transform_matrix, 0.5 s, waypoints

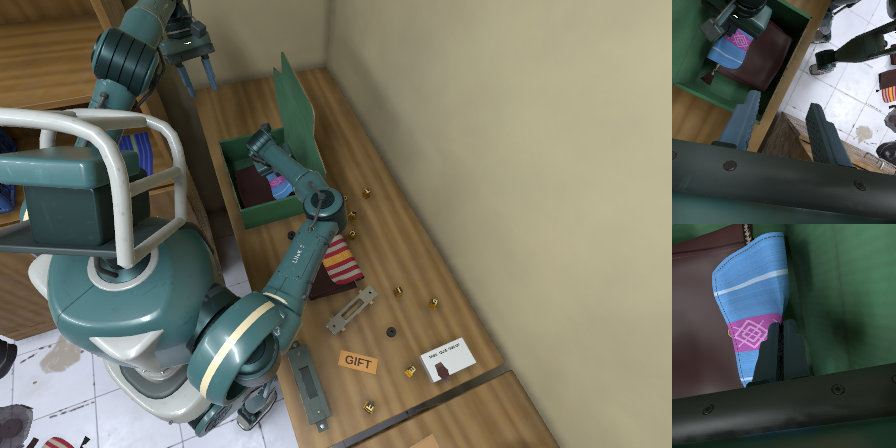R 542 123 88, 41 4 -91, 79 -50 34, 3. L 455 299 355, -13 -40 -90, -95 31 0, 46. Base. Camera -8 -375 965, 47 25 -85, 57 -81 8
right matrix: 0.446 0.794 0.414 0.542 0.863 -0.504 0.036 0.123 0.237 0.341 -0.909 0.088; gripper: 0.003
left matrix: -0.279 -0.951 -0.135 0.455 -0.861 0.310 -0.404 0.299 0.425 0.004 -0.905 0.355; gripper: 0.046
base: 0.000 0.000 0.000

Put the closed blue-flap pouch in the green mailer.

right matrix: 0.427 0.765 0.482 0.551 0.873 -0.488 0.000 0.117 0.235 0.421 -0.876 0.046; gripper: 0.030
left matrix: -0.279 -0.951 -0.135 0.455 -0.861 0.310 -0.404 0.299 0.426 0.004 -0.905 0.355
